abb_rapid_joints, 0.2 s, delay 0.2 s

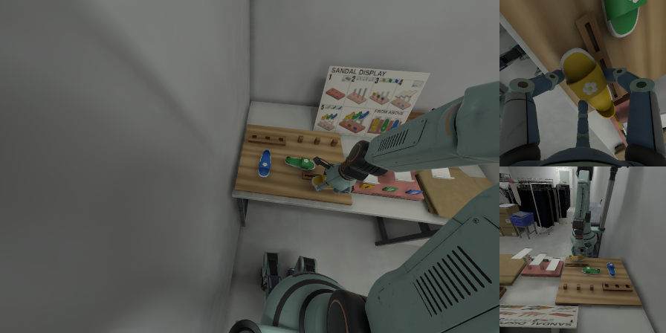R joints 8 10 134 10 16 41, 357 -46 875, 18 0 -98, 52 -85 9, 63, tips 0 -39 146, 37 21 147, -32 19 146. Torso joints 232. Base. Camera 42 219 1465, 52 7 -85, 13 -99 0
MoveAbsJ [7.9,10.1,134.1,10.2,16.1,40.7], vmax, fine, tool0;
g_MoveTo 62.9;
Set_thumb [0.0,-38.8,146.2];
Set_index [36.6,20.7,146.7];
Set_middle [-32.2,19.4,146.3];
Set_torso [232.3];
Set_base [0.0,0.0,0.0];

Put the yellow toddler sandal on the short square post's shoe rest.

MoveAbsJ [13.3,7.9,134.2,22.4,14.5,9.2], vmax, fine, tool0;
g_MoveTo 48.0;
Set_thumb [0.0,-30.9,144.5];
Set_index [22.8,13.0,143.6];
Set_middle [-21.4,16.2,144.0];
